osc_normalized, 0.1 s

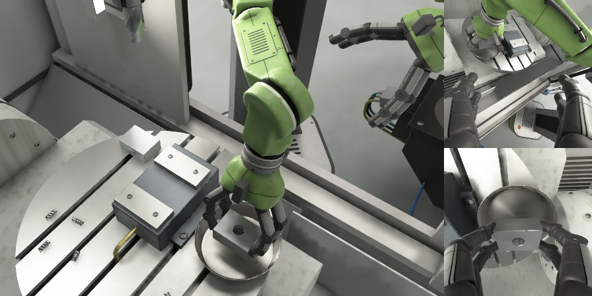R 721 -282 70, 20 -21 -96, 71 70 0, 63, tips 18 -39 146, 18 40 146, -18 40 146, -18 -39 146. L 583 -67 254, -12 -71 -69, -91 -20 36, 126, tips 18 74 147, 18 -74 147, -18 -74 147, -18 74 147. Camera 1076 -372 742, -62 10 -78, 16 99 1

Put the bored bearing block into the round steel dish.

[0.000, -0.004, -0.055, 0.000, 0.000, 0.000, 0.23, 0.000, 0.000, 0.000, 0.000, 0.000, 0.000, 0.000, 0.000, 0.000, 0.000, 0.000, 0.000, 0.000, 0.000, 0.000, 0.000, 0.000, 0.000, -1.00, 0.000, 0.000, 0.000, 0.000, 0.000, 0.000, 0.000, 0.000, 0.000, 0.000, 0.000, 0.000]
